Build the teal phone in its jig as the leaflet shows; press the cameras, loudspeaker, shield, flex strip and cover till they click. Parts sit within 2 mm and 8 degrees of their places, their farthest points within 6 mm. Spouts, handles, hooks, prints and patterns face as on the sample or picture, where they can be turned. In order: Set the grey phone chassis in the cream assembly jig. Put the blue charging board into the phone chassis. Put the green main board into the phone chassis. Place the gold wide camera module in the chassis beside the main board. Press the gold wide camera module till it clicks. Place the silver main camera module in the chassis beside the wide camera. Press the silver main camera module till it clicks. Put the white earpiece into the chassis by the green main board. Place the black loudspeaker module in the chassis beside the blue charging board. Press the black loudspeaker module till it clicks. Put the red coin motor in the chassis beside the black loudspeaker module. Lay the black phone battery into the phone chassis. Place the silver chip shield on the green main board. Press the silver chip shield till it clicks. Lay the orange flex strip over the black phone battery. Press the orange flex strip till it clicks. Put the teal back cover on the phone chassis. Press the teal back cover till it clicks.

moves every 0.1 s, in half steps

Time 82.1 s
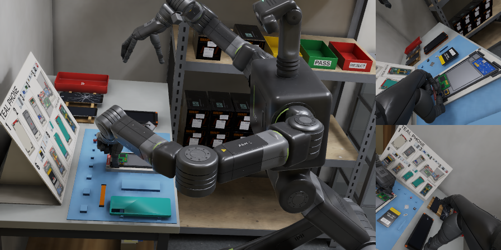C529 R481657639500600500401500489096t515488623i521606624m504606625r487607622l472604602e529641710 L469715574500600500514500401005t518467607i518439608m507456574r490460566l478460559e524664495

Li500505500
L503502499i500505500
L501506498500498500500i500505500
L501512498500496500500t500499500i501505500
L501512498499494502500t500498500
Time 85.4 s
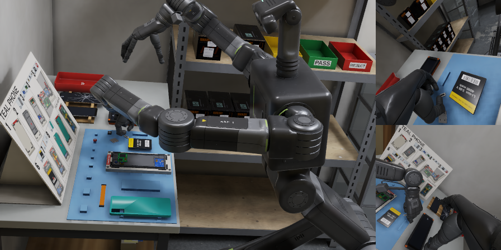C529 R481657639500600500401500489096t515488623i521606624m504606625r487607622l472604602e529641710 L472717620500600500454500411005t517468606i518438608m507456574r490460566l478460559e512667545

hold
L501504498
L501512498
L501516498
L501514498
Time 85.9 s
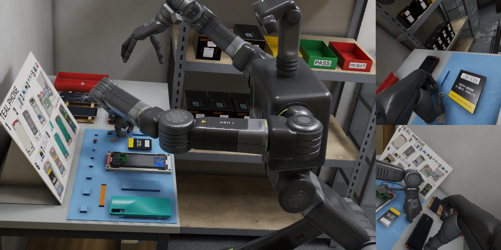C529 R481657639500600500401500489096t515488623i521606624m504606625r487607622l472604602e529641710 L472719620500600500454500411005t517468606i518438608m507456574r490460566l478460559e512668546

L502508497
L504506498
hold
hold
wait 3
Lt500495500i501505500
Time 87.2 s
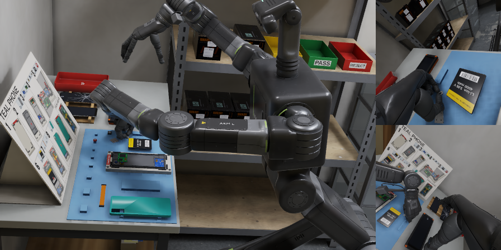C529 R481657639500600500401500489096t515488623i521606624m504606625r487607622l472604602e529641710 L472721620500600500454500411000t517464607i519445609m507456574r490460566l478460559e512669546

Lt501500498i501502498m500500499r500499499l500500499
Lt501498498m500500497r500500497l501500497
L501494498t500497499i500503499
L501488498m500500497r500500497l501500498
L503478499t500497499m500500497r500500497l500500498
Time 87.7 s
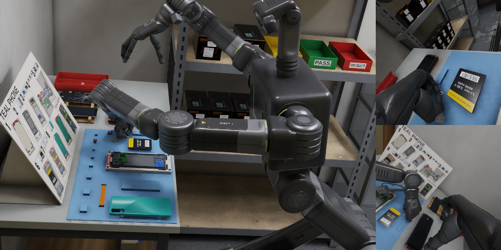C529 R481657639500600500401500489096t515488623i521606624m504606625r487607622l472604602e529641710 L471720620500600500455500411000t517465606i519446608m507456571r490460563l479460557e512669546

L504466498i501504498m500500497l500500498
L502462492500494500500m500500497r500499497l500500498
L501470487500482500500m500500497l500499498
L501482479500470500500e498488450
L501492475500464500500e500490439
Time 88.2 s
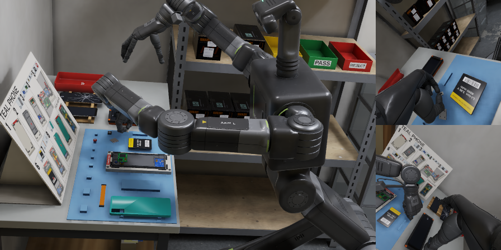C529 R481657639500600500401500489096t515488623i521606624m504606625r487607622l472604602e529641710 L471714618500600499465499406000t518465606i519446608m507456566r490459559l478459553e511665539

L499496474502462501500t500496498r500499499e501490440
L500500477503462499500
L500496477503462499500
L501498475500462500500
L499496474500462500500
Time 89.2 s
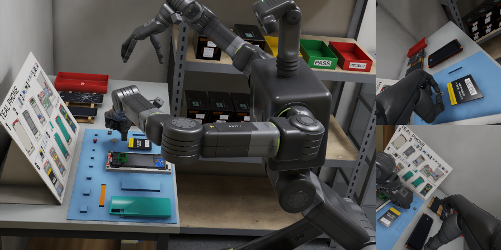C529 R481657639500600500401500489096t515488623i521606624m504606625r487607622l472604602e529641710 L470714606500600500532500405000t518465606i519446608m507456566r490458558l478459553e515656515

L501498475500460500500
L499496474500462500500e508462486
L499498474500462500500
L498498476500460500500
L500498477500460500500
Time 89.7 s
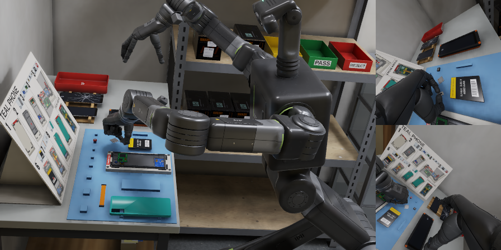C529 R481657639500600500401500489096t515488623i521606624m504606625r487607622l472604602e529641710 L470714600500600500563500422000t518465606i519446608m507456566r490458558l478459553e517647511

L499496474500462500500
L499496474500462500500
L499498474500460500500
L500500477500460500500
L501498475500462500500e502490501
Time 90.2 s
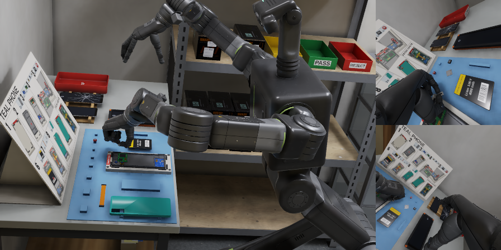C529 R481657639500600500401500489096t515488623i521606624m504606625r487607622l472604602e529641710 L469714593500600500585500448000t518465606i519446608m507456566r490458558l478459553e518644509

L499498474500462500500e502490501
L499496474500462500500e500494504
L501498475500462500500e499496506
L500498477500462500500e499494506
L498498476500462500500e498496508
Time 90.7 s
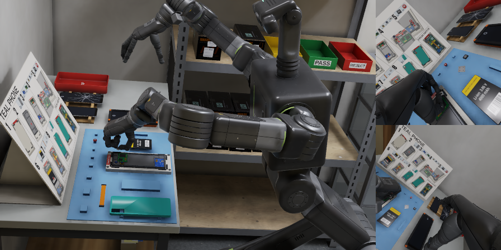C529 R481657639500600500401500489096t515488623i521606624m504606625r487607622l472604602e529641710 L469713587500600500598500480000t518465606i519446608m507456566r490458558l478459553e518642510

L499498474500462500500e498498508
L501498475500462500500e496496514
L502498478500464500500
L501504482500472500500
L500506488500482500500
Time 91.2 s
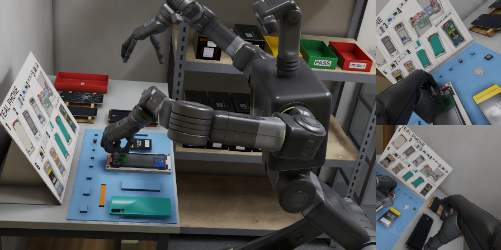C529 R481657639500600500401500489096t515488623i521606624m504606625r487607622l472604602e529641710 L468714582500600500599500511000t518465606i519446608m507456566r490458558l478459553e518642512

L501508491498490499500
hold
hold
hold
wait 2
L500504500502496501500
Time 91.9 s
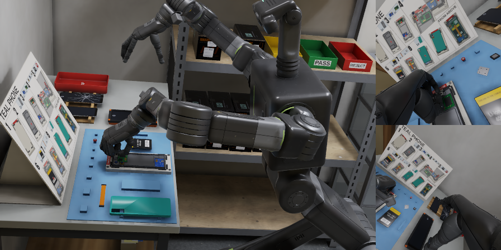C529 R481657639500600500401500489096t515488623i521606624m504606625r487607622l472604602e529641710 L468715581500600500599500516000t518465606i519446608m507456566r490458558l478459553e517643512

L500508500502494501500
L500508500
L501504498500498500500
hold
hold
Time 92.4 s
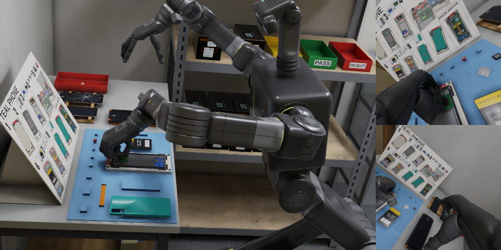C529 R481657639500600500401500489096t515488623i521606624m504606625r487607622l472604602e529641710 L468717581500600500598500519000t518465606i519446608m507456566r490458558l478459553e517644513

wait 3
Lt500498499i500502499
Lt499500500i500501500
Lt500501500i500499500
Lt500502500i500498500
hold
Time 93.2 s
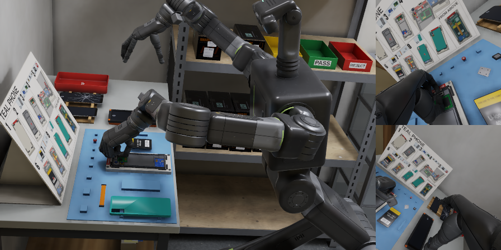C529 R481657639500600500401500489096t515488623i521606624m504606625r487607622l472604602e529641710 L468717581500600500598500519001t517466606i519445608m507456566r490458558l478459553e517644513

Lt501500500i499496500m500500504r500501503l500501502
L503494499t500498500m500500506r500501504l501502503
L503490499m499500506r500500504l501502503
L501484505m499500502r500500504l501501503
L498484515m500500502r500500502l500500502
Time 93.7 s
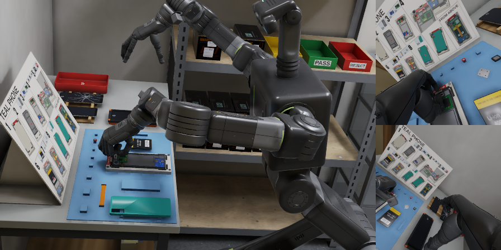C529 R481657639500600500401500489096t515488623i521606624m504606625r487607622l472604602e529641710 L468715582500600500598500519001t517465606i518441608m506456572r490459564l479462557e517643514

L493486535500502500500m500500502r500500502
L487494560500506500500r500500502l500500501e485502556
L483496581500508500500l500500501e482504576
L481498594500508500500e483510586
L480496598502506501500e485520589
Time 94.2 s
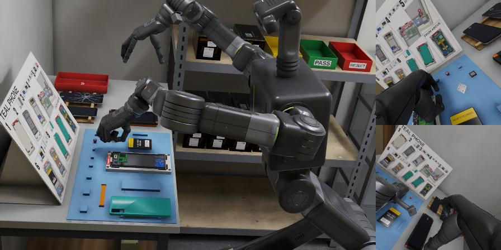C529 R481657639500600500401500489096t515488623i521606624m504606625r487607622l472604602e529641710 L463714600501600500599499513001t517464606i518441608m506457574r490460566l479461559e513644528

L480498598501506503500e488544586
L482498592501508503500e491560581
L482502583e496568575
L486506562502504501500e500556561
L492514540500504500500e503544542
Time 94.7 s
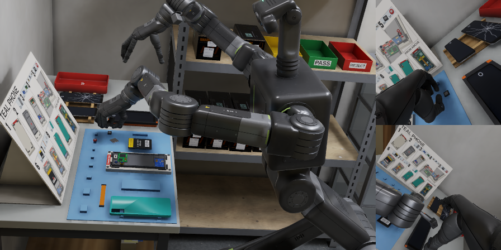C529 R481657639500600500401500489096t515488623i521606624m504606625r487607622l472604602e529641710 L458715622500600500600500509001t517464606i518441608m506457574r490459566l479461559e512657548

L497514517e502528520
hold
L503500499
hold
hold
hold
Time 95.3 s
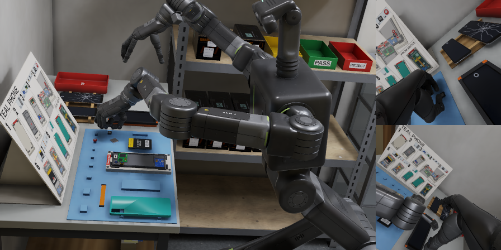C529 R482657639500600500401500489096t515488623i521606624m504606625r487607622l472604602e529641710 L458717623500600500600500508001t517464606i518441608m506457574r490459566l479461559e512661551

L503486490t500496500i501505500e500506488
L507478476e497510477
L513480452i500505500e496508449
L520490428t500498500i500505499e496502425
L523496411t500497500e499500408
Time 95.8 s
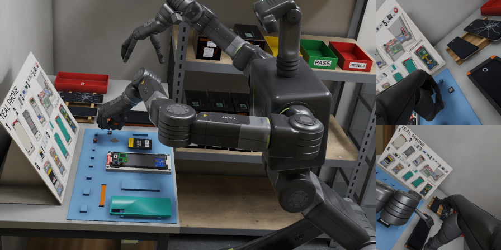C529 R481657639500600500401500489096t515488623i521606624m504606625r487607622l472604602e529641710 L460714614500600500600500508000t517461606i519447608m506457574r490459566l479461559e511662540

L524498402t500497500i500502500e505498403
L526498399t500499499i500502499e511498401
L526498403t501498498i501503498m500500498r500500498l500499499e517498407
L525498410i501504498m500500497r500500497l501499498e520498416
L521500419t500498499m500500497l501499498e523500423
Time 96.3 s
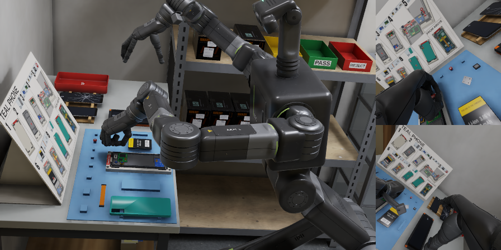C529 R481657639500600500401500489096t515488623i521606624m504606625r487607622l472604602e529641710 L466714590500600500600500508000t518460606i519448608m506456572r490459564l479461558e514661515

L516506442t500498499m500500497r500500497l500500498e518504448
L509512466l500500498e511506470
L505508484m500500498r500499498
Ll500499499
L503500499
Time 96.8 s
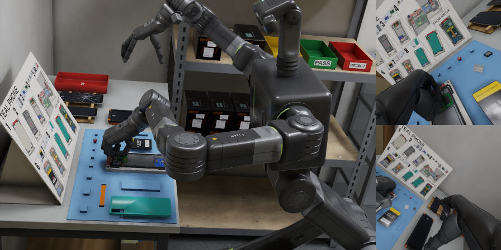C529 R481657639500600500401500489096t515488623i521606624m504606625r487607622l472604602e529641710 L468716581500600500600500508000t518460606i519449608m506456569r490459561l479460555e517662507

L503504499t500498499i500502499
L501504498
L501504498
hold
Lt500499499
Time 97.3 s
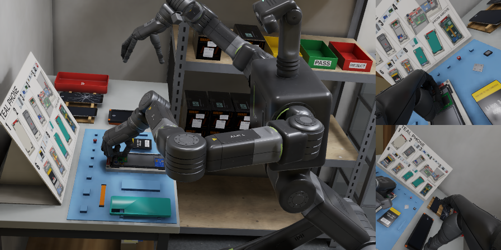C529 R481657639500600500401500489096t515488623i521606624m504606625r487607622l472604602e529641710 L468717581500600500600500508000t517460606i519449608m506456568r490459561l478460555e517663507

L501500498
L499500497i500501499
L498500499500502500500
L498498499
L499498497t501496498i501503498
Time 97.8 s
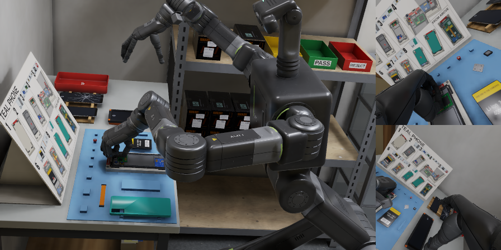C529 R481657639500600500401500489096t515488623i521606624m504606625r487607622l472604602e529641710 L468717581500600500600500507000t517461606i519449607m506457568r490459561l478460555e517663507

Lt502490495i502509495
L501494498t502485491i503513491m500499498r499500498l500500498
L503488499t502485491i503513491m500500497r499500497l500499498
Lm500500497l500499498
Lm500500497r500499498l500499498
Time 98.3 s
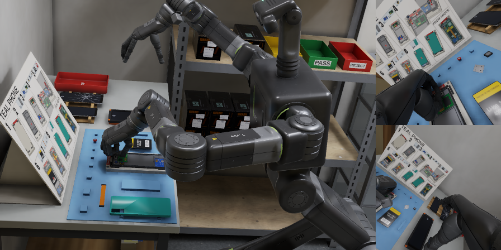C529 R481657639500600500401500489096t515488623i521606624m504606625r487607622l472604602e529641710 L468716581500600500600500507000t517459606i519449607m506456566r490459558l478459553e517662507

Lm500499498r500499498
Lm500499498
Lr500499499
Lt502490494i502509494m500499497r500499498l500499498
Lt501495497i501505497r500499498
Lt500500499i501500500m500499498r500499498l500499498
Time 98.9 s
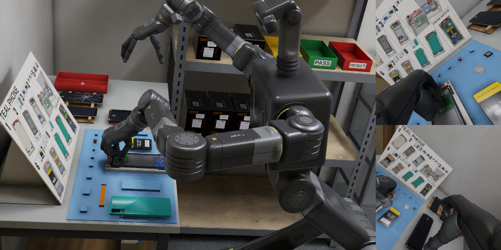C529 R481657639500600500401500489096t515488623i521606624m504606625r487607622l472604602e529641710 L468716581500600500600500507000t517459606i519449607m506454561r490457555l478457550e517662507

L501496498m500500501r500499500l500501500
L501492498t500503500i500496501m500501504r500501502l500501501
L502486501t500507502i498491501m500501505r500501505l502503504
L499488513t500510502i498488501m500501507r500502507l501502506
L496492530t500508501i498491500m500503509l501502508
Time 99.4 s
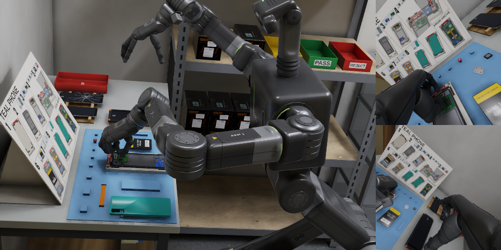C529 R481657639500600500401500489096t515488623i521606624m504606625r487607622l472604602e529641710 L467714582500600500600500507003t517467607i519440608m506455566r490458559l479460553e517661508

L490496550t500504499m500501508
L485496571r500500502e479498569
L481498585r500500502e479498585
L481498594502498501500r500500502e481498596
L482498595t500499500r500500502
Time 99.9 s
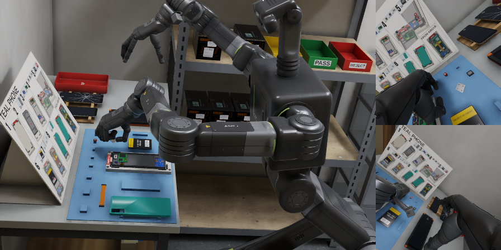C529 R481657639500600500401500489096t515488623i521606624m504606625r487607622l472604602e529641710 L463714601500600500600500507009t517470606i518436608m507457574r490459564l479461559e512661527

L481496594
L483498586r500501501
L485502575r500501501
L490510550
L496516526
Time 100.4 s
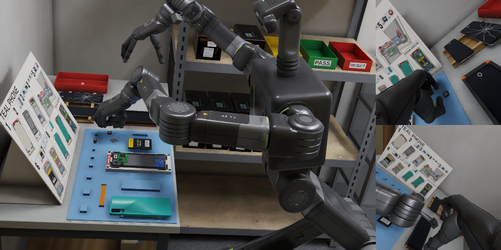C529 R481657639500600500401500489096t515488623i521606624m504606625r487607622l472604602e529640710 L458715622501600500600499508008t517470606i518436608m507457574r490460566l479461559e512663549

L499512506
hold
hold
hold
hold
L503504499
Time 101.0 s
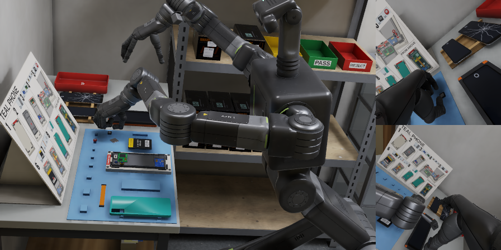C529 R481657639500600500401500489096t515488623i521606624m504606625r487607622l472604602e529640710 L458717623500600500600500508008t517469606i518436608m507457574r490460566l479461559e512664550

L504512498
L504516498
L501512498e500500504
L501508498
L501504498
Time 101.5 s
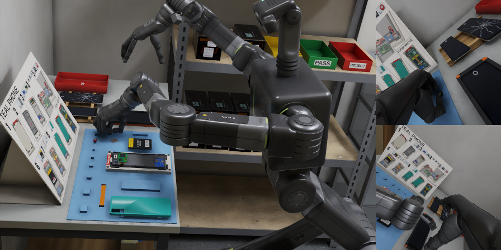C529 R481657639500600500401500489096t515488623i521606624m504606625r487607622l472604602e529641710 L458721623500600500600500508008t517469606i518436608m507457574r490460566l479461559e512665550

hold
hold
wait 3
Lt500496500i500505500
hold
Li500505500
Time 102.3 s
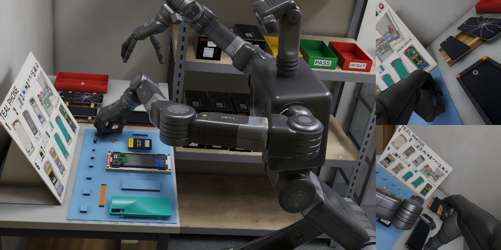C529 R481657639500600500401500489096t515488623i521606624m504606625r487607622l472604602e529641710 L458721623500600500600500508003t517466606i518440608m507457574r490460566l479461559e512666550

Lt500498500i500505500
Li500505500
Lt500502500i500501499
Lt501499499i501503498m500500499r500500499
Lt501498498i501503498m500500497r500500497l501500497
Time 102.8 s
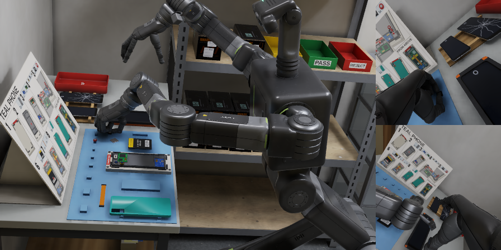C529 R481657639500600500401500489096t515488623i521606624m504606625r487607622l472604602e529641710 L458721623500600500600500508002t517467606i518443608m507457574r490460566l479461559e512665550

L503494499t501497498i501504498
L503488499t500496498m500500497r500500497
L504478498m500500497r500500497l500500498
L505466496m500500497l500500498
L519462484m500500497r500500497l500499498
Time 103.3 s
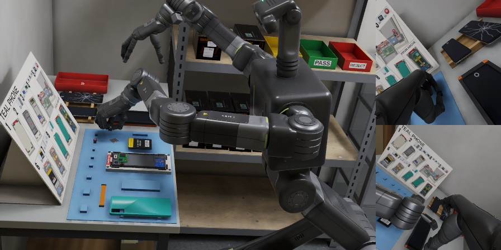C529 R481657639500600500401500489096t515488623i521606624m504606625r487607622l472604602e529641710 L458716623500600500600500508002t518466606i519443608m507456568r490460561l479461555e512664550

L548470464
L569482444m500499498r500499498l500499499
L583490433e498492422
L588496429e503492422
L589500430498500499500
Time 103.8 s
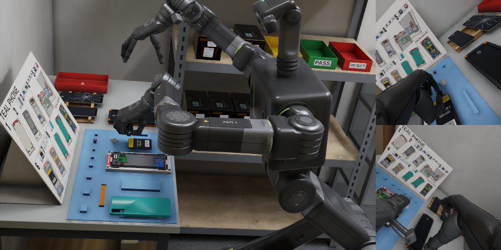C529 R481657639500600500401500489096t515488623i521606624m504606625r487607622l472604602e529641710 L477713608499600501600501508002t518466606i519443608m507455566r490459559l479460553e511661532

L589500430
L589500430
L585500433e513500440
L581500437e514498446
L566502449e512500458
